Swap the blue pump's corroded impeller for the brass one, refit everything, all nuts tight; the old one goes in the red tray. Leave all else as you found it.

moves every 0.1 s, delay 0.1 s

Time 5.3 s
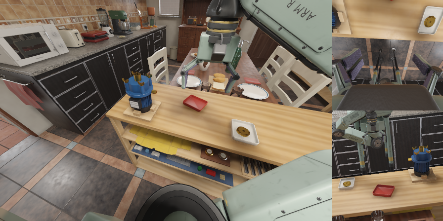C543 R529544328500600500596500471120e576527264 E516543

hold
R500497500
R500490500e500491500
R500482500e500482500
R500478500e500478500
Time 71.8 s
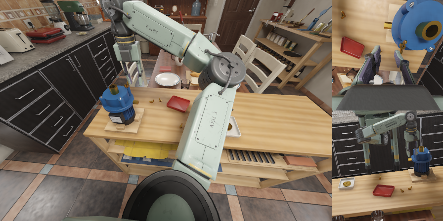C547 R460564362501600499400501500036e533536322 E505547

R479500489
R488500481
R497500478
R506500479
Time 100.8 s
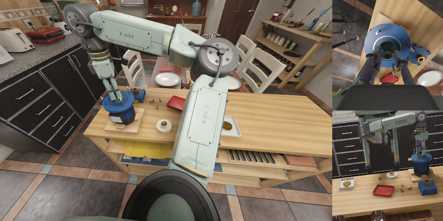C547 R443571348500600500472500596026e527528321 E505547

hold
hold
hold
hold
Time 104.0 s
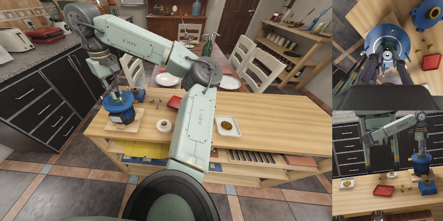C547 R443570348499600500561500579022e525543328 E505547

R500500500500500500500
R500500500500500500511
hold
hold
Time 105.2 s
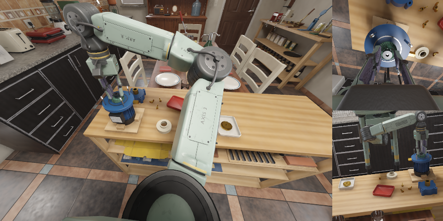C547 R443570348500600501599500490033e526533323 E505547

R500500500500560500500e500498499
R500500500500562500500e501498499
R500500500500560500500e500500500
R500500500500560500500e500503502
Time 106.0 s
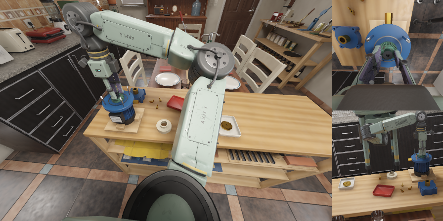C547 R443570348500600500470500405033e526532323 E505547

R500500500500561500500e499503502
R500500500500561500500e500500500
R500500500500561499500e499500500
R500500500500561499500e499498499
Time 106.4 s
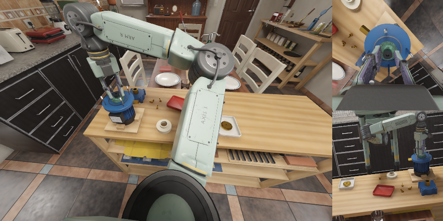C547 R443570348500600500407500463033e526532323 E505547

R499500500500562500500e500500500
R500500501501561500500e500503502
R500500500500560500500e501500500
R500500500500560500500e500500500
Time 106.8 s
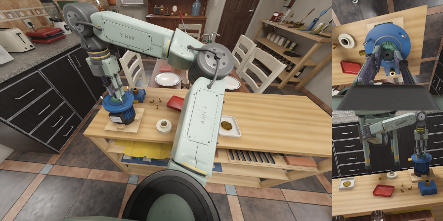C547 R443570348500600500408500540033e526532323 E505547

R500500500500561499500e500495497
R500500500500556500467e500499499
R500500500500537500500
R500500500
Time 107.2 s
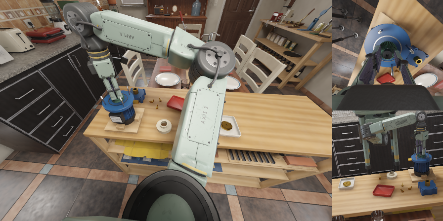C547 R443570348500600500470500595029e526531322 E505547

R500500500500502500500
hold
hold
hold
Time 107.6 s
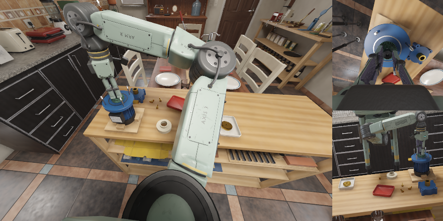C547 R443570348500600500472500596023e526531322 E505547

hold
R500500500500496500500
R500500500500475500500e498512508
R500500500500453500500
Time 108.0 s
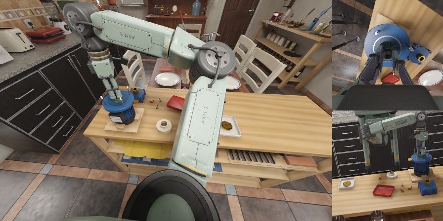C547 R443570348500600500458500591022e526533323 E505547

R500500499500442500500
R500500499500439500500
R500500499500439500500e497510505
R500500499500439500500e499504502
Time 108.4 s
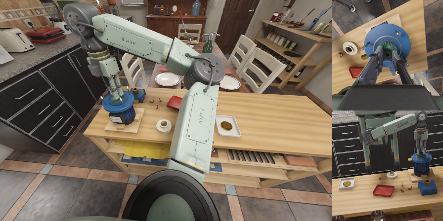C547 R442570348500600500404500528022e525540327 E505547

R501500500499438500500e500499500
R501500500499440500500e500501501
R501500500500439500500e500501500
R501500500500439500500e502498498
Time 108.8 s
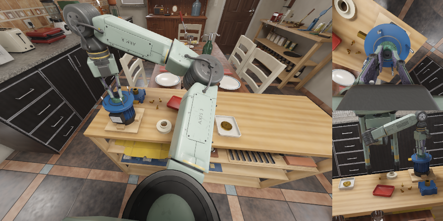C547 R443570348500600500418500442022e525540328 E505547

R501500500500439500500e501501500
R501500500500440500500e501501500
R501500500500438500500e500502501
R501500501500438500500e501496498
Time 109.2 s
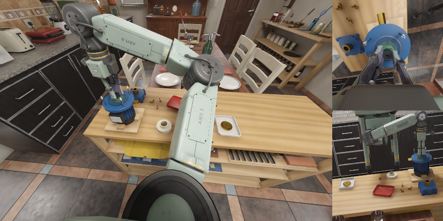C547 R443570347500600501494501400022e525540328 E505547

R501500501499439500500
R501500501500439500500e501501500
R500500501499439500500e500500500
R500500501499439500500e501496498
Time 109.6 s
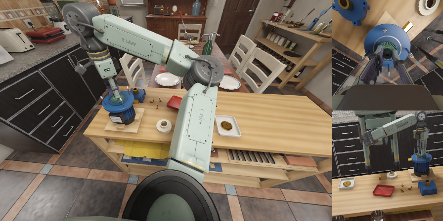C547 R443570348500600500574500432022e525540328 E505547

R500500501500439500500e501498499
R500500501500438500500e500499500
R500500501500438500500e500502501
R500500501500438500500e499502501
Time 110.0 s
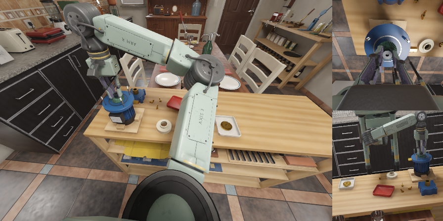C547 R443570348500600500599500514022e525541328 E505547

R500500500500438500500e499502501
R500500500500444500500e500500500
R500500500500465500500
R500500500500487500500
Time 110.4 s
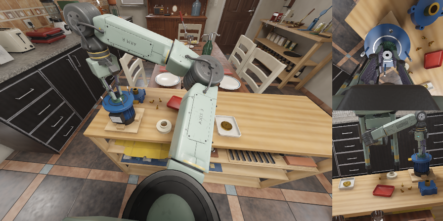C547 R443570348500600500563500578022e525541328 E505547

hold
hold
R500500500500500500511
hold
hold
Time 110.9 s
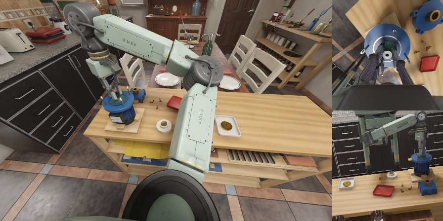C547 R443570348500600500561500579024e525541328 E505547

hold
R500500500500504500500
R500500500500524500500
R500500500500547500500e504481490
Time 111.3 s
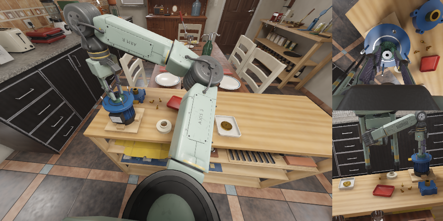C547 R443570348500600500566500576033e525540327 E505547

R500499500500559500500
R500499500500561500500
R500500500500561500500e502490494
R500500500500561500500e502496497
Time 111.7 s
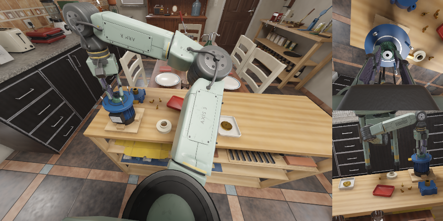C547 R443570348500600500600500501033e526532323 E505547

R500500500500560500500e501499499
R501500500500560500500e500503501
R500500499500560500500e501501500
R500500500500561500500e500500500
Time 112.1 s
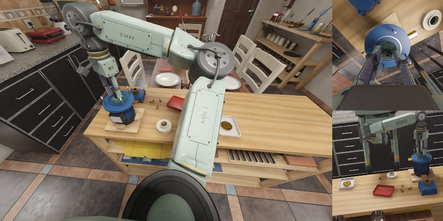C547 R443570348500600500564500423033e526532323 E505547

R500500500500560500500e500499500
R500500500500561500500e500499500
R500500500500562499500e499502501
R500500500500561499500e499501500
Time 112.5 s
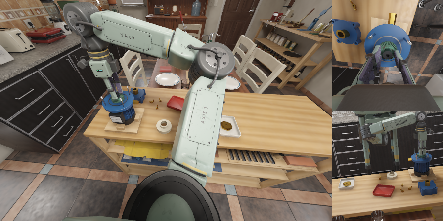C547 R443570348500600500481500402033e526532323 E505547

R499500500500562500500e500500500
R500500500501561500500e501500500
R500500500501561500500e500500500
R500500500500560500500e500502501
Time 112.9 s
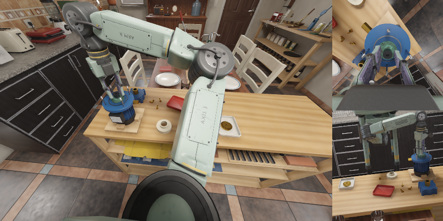C547 R443570348500600500412500453033e526532323 E505547

R500500500500561500500e500501501
R500500500500562500500e500498499
R500500500500561500500e500500500
R500500500500561500500e500501500
